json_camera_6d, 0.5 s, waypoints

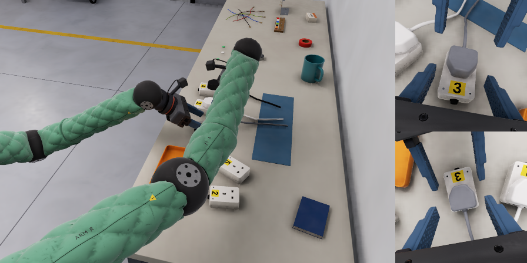R 66 -74 1121, -38 75 54, -19 -63 75, 68. L 14 -36 1139, 79 36 50, 19 64 -75, 72. Camera 1613, 1 -76 -65
{"right": {"position": [0.066, -0.074, 1.121], "rotation": [-0.906, -0.178, -0.383, -0.192, -0.635, 0.749], "gripper": 0.068}, "left": {"position": [0.014, -0.036, 1.139], "rotation": [0.585, -0.685, -0.433, 0.190, 0.636, -0.748], "gripper": 0.072}}

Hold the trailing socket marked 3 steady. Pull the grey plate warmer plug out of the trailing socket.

{"right": {"position": [0.052, -0.037, 1.150], "rotation": [-0.902, -0.179, -0.393, -0.200, -0.634, 0.747], "gripper": 0.068}, "left": {"position": [0.046, -0.013, 1.168], "rotation": [0.585, -0.686, -0.433, 0.201, 0.639, -0.742], "gripper": 0.072}}
